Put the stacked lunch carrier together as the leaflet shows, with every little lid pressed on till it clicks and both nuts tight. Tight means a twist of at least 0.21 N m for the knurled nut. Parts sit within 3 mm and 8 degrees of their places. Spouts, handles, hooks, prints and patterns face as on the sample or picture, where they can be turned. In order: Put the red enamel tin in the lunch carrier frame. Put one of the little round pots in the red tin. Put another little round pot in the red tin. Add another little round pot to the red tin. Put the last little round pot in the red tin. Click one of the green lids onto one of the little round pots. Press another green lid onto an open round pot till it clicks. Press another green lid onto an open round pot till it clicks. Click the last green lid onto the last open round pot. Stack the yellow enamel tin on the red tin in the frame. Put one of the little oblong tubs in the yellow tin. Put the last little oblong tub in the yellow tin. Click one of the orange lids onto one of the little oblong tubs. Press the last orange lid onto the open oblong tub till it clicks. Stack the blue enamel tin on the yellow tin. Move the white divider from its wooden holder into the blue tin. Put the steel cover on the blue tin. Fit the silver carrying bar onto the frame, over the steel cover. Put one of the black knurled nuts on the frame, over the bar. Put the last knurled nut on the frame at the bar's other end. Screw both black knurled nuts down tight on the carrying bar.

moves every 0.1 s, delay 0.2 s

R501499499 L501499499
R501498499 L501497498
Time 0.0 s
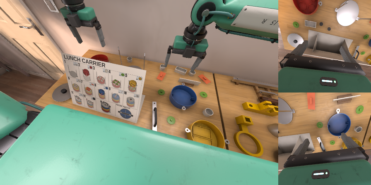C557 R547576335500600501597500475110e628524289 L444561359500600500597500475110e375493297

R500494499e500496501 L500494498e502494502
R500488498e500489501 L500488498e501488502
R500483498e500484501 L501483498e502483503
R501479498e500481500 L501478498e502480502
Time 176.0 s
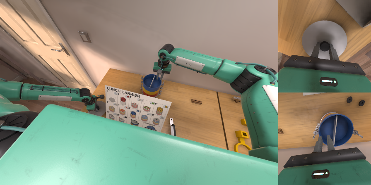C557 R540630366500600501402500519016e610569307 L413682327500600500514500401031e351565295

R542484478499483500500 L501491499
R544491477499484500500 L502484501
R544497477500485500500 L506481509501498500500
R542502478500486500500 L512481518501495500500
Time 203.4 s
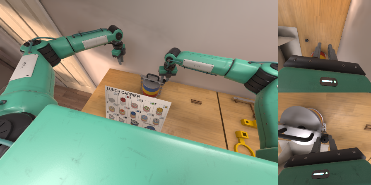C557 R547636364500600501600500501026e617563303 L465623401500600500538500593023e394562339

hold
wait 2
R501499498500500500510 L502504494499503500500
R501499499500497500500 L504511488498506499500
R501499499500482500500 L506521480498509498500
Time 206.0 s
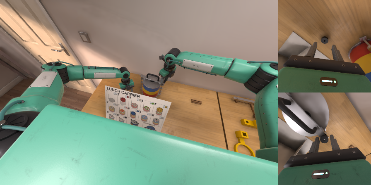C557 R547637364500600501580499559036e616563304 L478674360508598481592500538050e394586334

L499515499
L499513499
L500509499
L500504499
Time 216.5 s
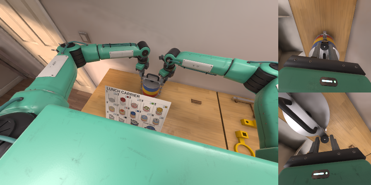C557 R547637364500600500580500559036e616563304 L506636380500600500550500587027e419570348

R500499499501523500500 L500499499500553499500
R500499499501543500500 L500499499500554500500e502495501
R500499499500553500500 L500499499500554500500
R500499499500555500494 L500499499500554500500
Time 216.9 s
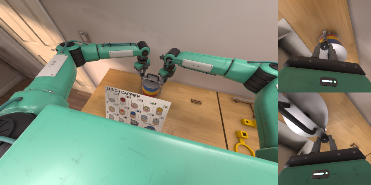C557 R547637364500600501588500548027e616563304 L506636380500600500586500551027e419569348

R500499499500556500500 L500499499500555500500e503497501
R500499499500555500500 L500499499500554499500
R500499499500556500500 L500499499500554499500
R499499499500555500500 L500499499500554500500e503496501
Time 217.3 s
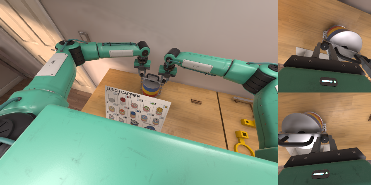C557 R547637364500600501595500470027e616564303 L506636380500600500596500473027e419567349

R499499499500555500500 L500499499500554500500
R499499499500555500500 L500499499500554499500
R499499499500555500500 L500499499500554499500e503498501
R499499499500556500500 L500499499500555500500
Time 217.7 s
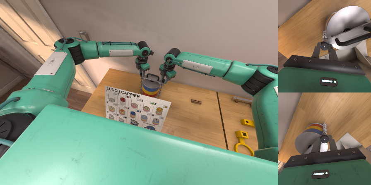C557 R547637364500600500542500409027e616566303 L506636380500600500547500412027e419565349

R499499499500555500500 L500499499500554500500
R499499500500555500500 L500499499500554500500e504499501
R499499500500555500500 L500499499500554500500
R499499500501555500500e498502501 L500499499500554500500
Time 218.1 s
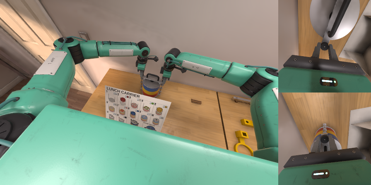C557 R547637364500600500463500407027e616568303 L506636380500600500469500405027e419564349

R499499500501555500500 L500499499500554500500
R499499500501555500500 L500499499500554500500e503496501
R499499500501556500500 L500499499499554500500
R500499500501555500500 L500499499499554500500
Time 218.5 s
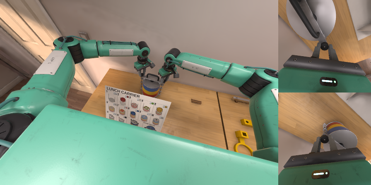C557 R547637364500600500407500464027e616570303 L506636380500600500410500457027e419564349

R500499500500555500500 L500499499500554499500e504501501
R500499500500555500500 L500499499500554499500
R500499500501556500500 L500499499500554499500e503497501
R500499500501556500500 L500499499500551499500
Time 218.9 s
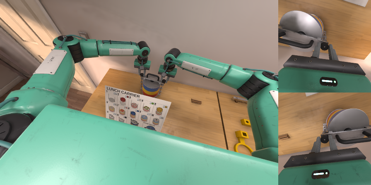C557 R547637364500600500410500544027e616572302 L506636380500600500406500535027e420563349

R500499500500556500500 L500499499500532500500
R500499500500555500500 L500499499500511500500
R500499500500555500500
R500499500500547500510
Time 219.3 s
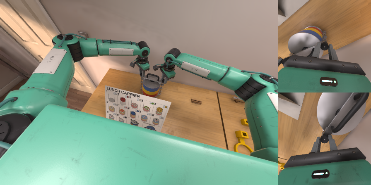C557 R547637364500600500471500596027e616575301 L506636380500600500448500586027e420561349

R500499499500509500509
R500499499500469500500
R500499499500449500500e499491503
R500499499500445500500
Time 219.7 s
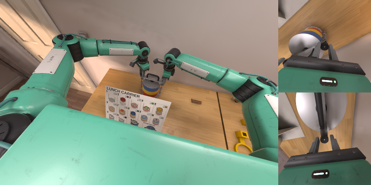C557 R547637364500600500525500597036e616578301 L506636380500600500450500586027e420561349

R500499498500444500500
R500499499501444500500
R501499499501445500500
R500499498500445500500
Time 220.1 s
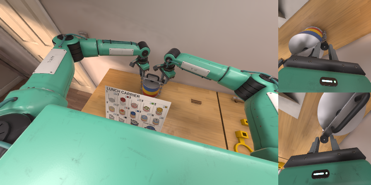C557 R547637364500600500449500586036e616574302 L506636380500600500450500586027e420562349

R500499499500445500500
R500499499500445500500
R500499499500445500500
R500499499500446500500
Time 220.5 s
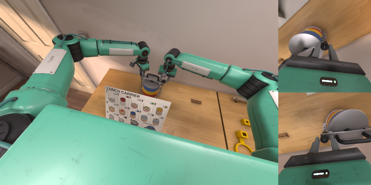C557 R547637364500600501402500521036e616572302 L506636380500600500450500586027e420562349

R500500499500445500500
R500499498500444500500e499493502
R500499498500445500500
R500499499500445500500
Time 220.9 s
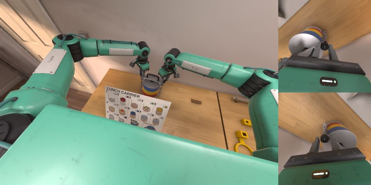C557 R547637364500600500418500443036e616570303 L506636380500600500450500586027e420562349

R500499499500444500500
R500499499500444500500
R500499499500445500500
R500499499500445500500 L500499499500497500510
